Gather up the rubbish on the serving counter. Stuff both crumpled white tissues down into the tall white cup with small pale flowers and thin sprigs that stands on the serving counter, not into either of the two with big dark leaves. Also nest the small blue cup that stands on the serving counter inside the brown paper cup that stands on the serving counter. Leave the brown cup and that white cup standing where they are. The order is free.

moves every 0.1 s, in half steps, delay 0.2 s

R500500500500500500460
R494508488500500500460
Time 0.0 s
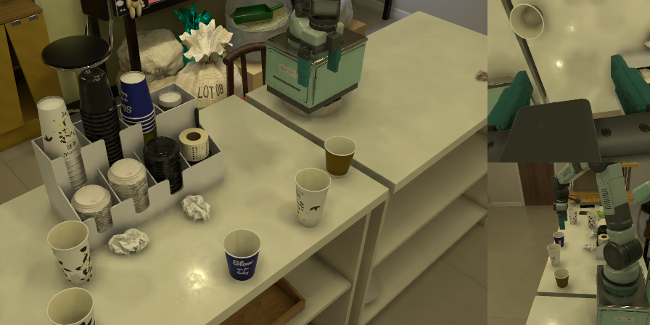C539 R542670539500600500425500434094e548576612

R484518470500500502460
R471534446497500503500
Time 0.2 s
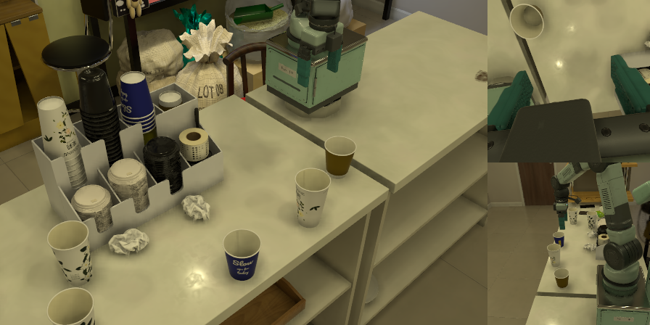C539 R542670538500600500425500434093e547576611

R461546427495500505460
R456554416495500505470
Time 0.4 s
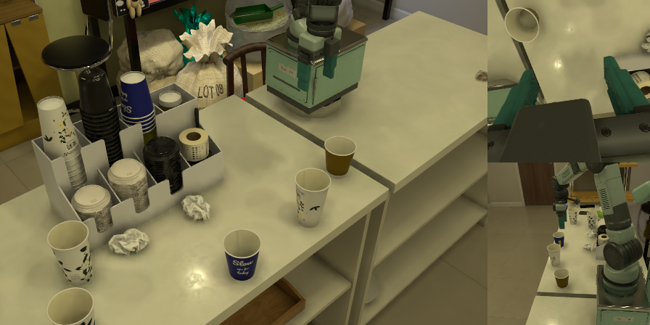C539 R539673533499600499425499434064e546578606

R452558413497500505500
R452560413497500505500
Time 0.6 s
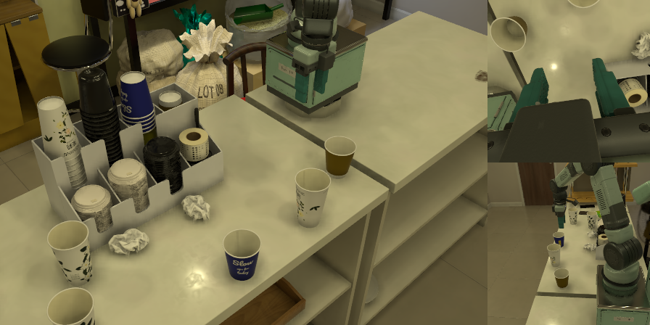C539 R534679524498600497425496434043e545582597

R454558413495498505500
R454558415
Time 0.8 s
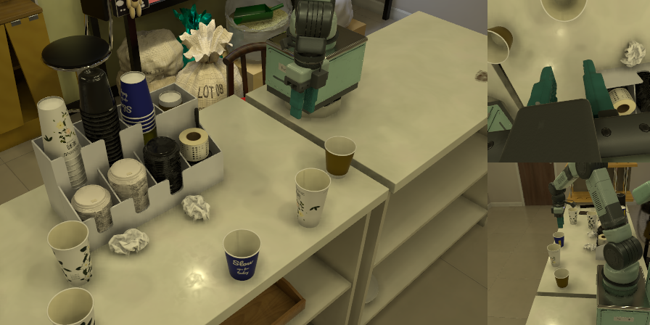C539 R529686515496600497425495434034e543589588

R454560415495500503500
R454564415495500505500
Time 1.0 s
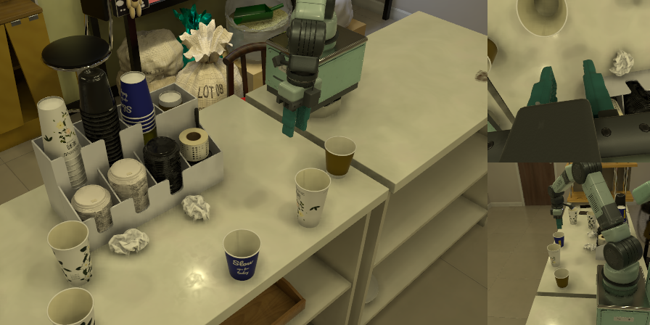C539 R524692506495600495426493433034e540596580

R455564418495500505500
R457564420
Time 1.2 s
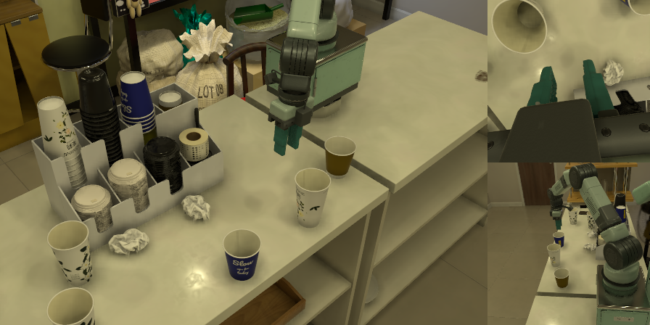C539 R519699496493600494426491434034e538604572

R459566421497500503500
R460570423495500505500
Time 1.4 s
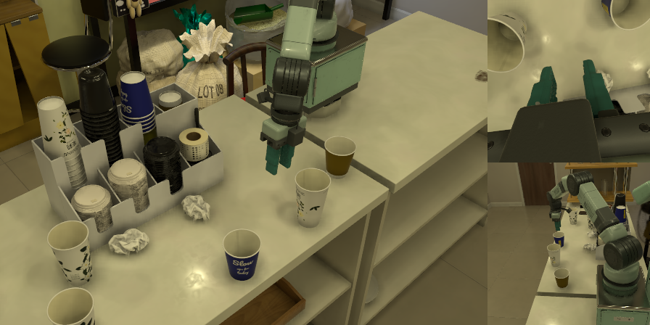C539 R514705488492599493426490434034e535615565

R461570427
R467564441495500503500
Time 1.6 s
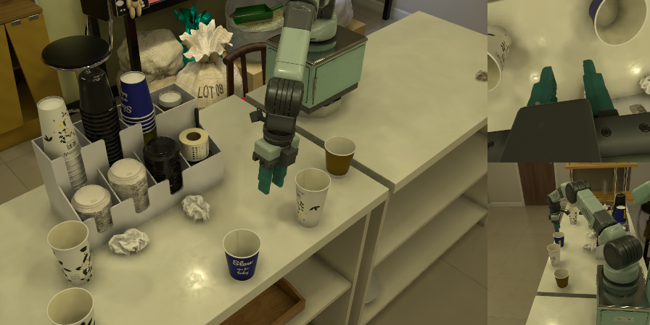C539 R510713480491599492426488434034e533627559

R480550462
R490530481
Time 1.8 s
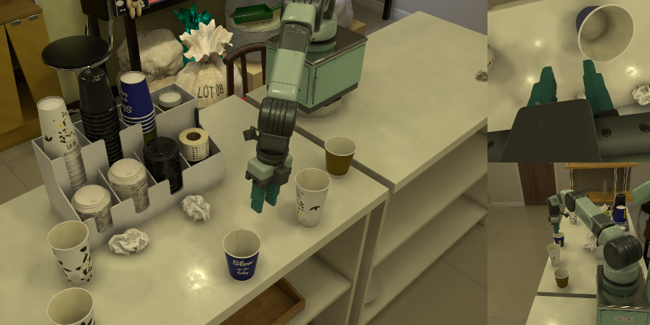C539 R506720473490599491426487434034e531640555

hold
hold
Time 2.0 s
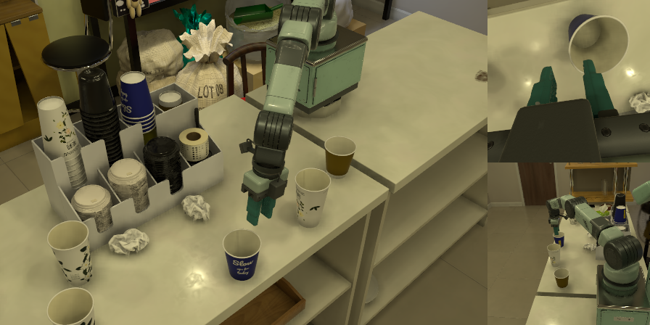C539 R505724471489599491426486434034e530646553

hold
R500502500
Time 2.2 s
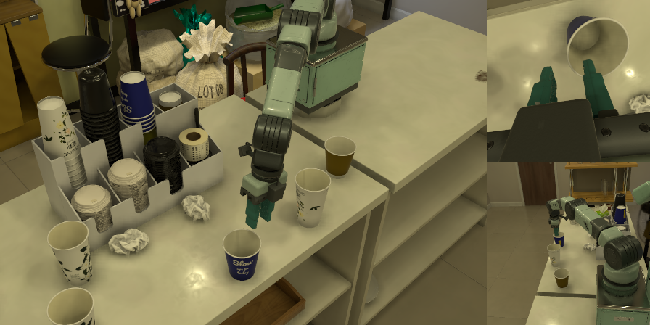C539 R505724471489599490426486434034e530646553

R496516499
R494530499
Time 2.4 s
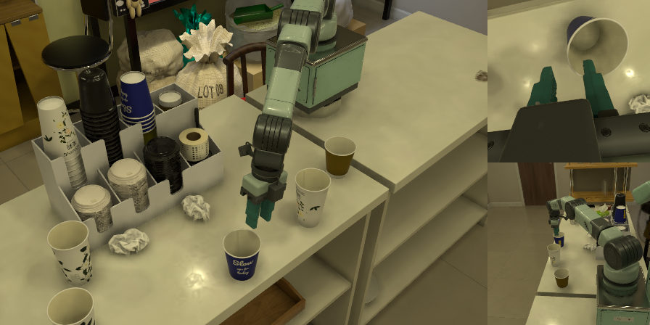C539 R505724471489599490426485434034e530646553

R492544498
R493546496
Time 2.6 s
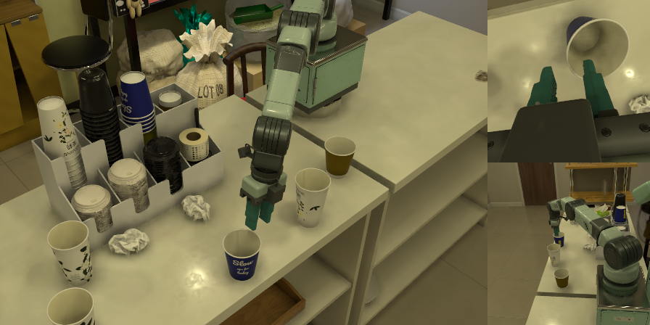C539 R504727471489599490426486434034e530649553

R495542497
R497530497
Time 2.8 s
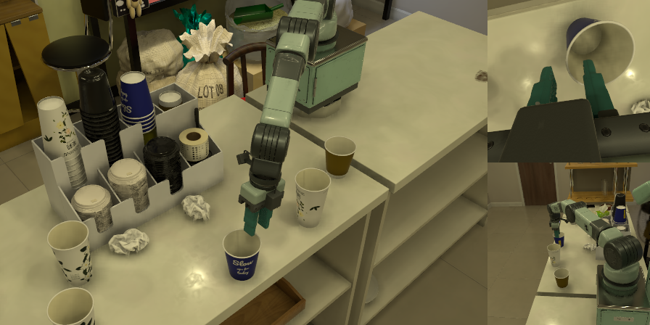C539 R503732470489599490426486434034e529654553

R499516498
hold
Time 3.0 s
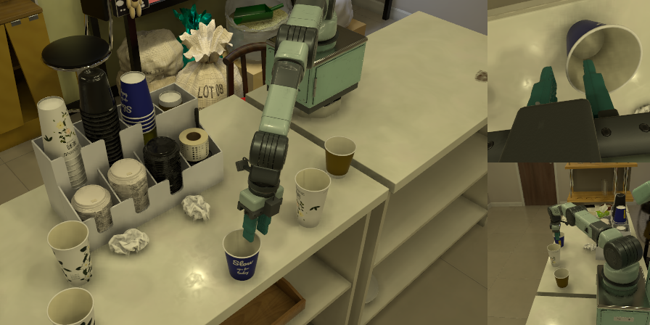C539 R503736470489599490426486434034e529658552

R500500500
hold
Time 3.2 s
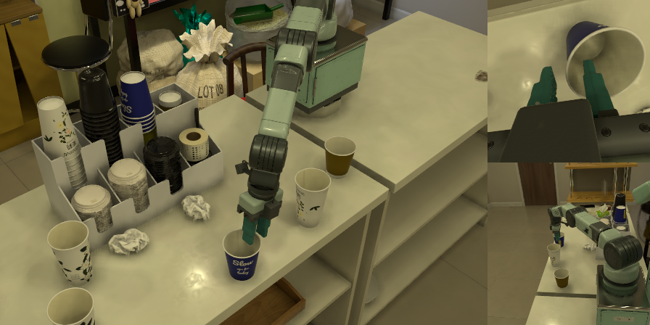C539 R503736470489599490426485434034e529659552

R500500500500500500466
hold
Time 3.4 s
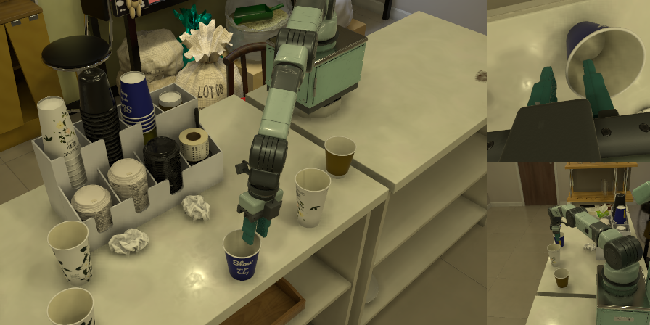C539 R503736470489599490426485434034e529658552

hold
hold
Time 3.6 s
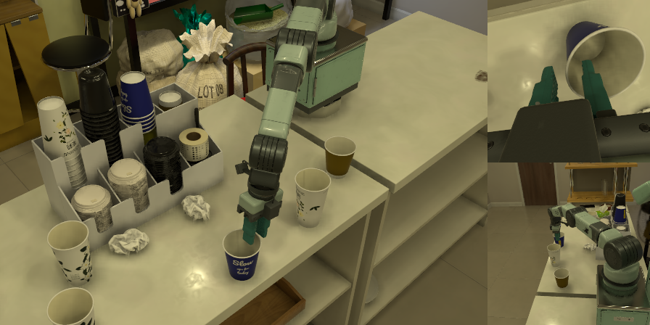C539 R503736470489599490426485434017e529658552

hold
hold
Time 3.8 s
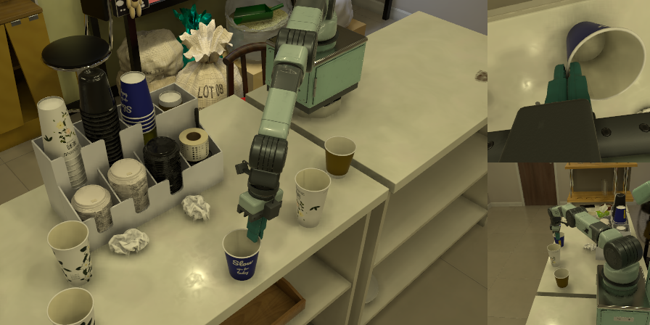C539 R503736470489599490426485434005e529658552

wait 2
R500474500500502500500
R500446502500506500500
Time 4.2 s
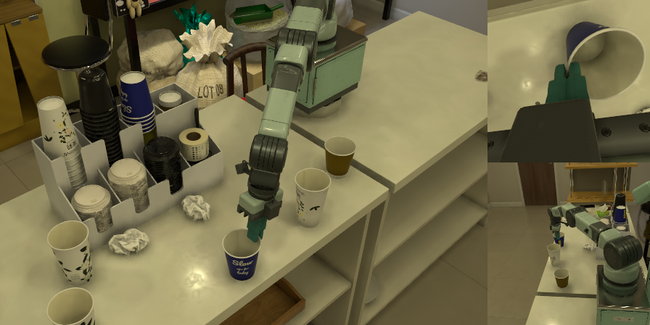C539 R503736470489599490426485434004e529658552

R504418507500512500500
R512404519502516500500
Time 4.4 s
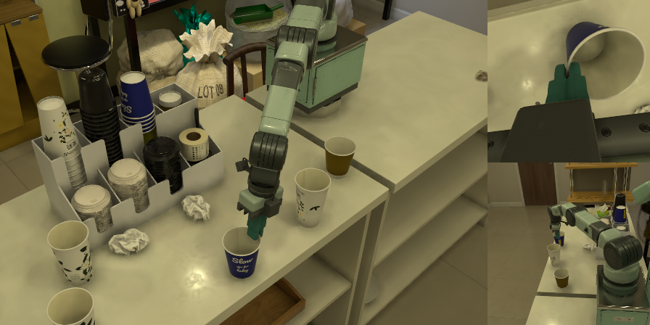C539 R503730470489599490425485436004e529654553

R523394534500522500500
R532404548500526498500
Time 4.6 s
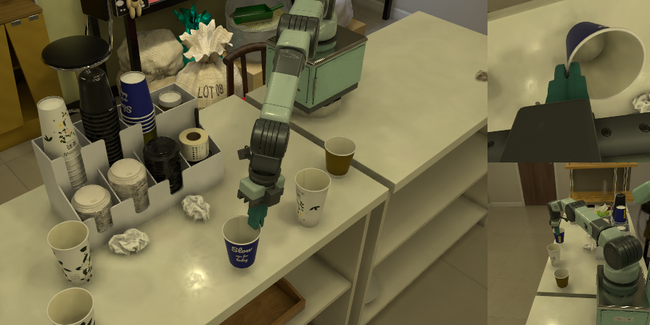C539 R504720472488599491421485440004e531643554

R541416563500530498500
R547430572500532500500
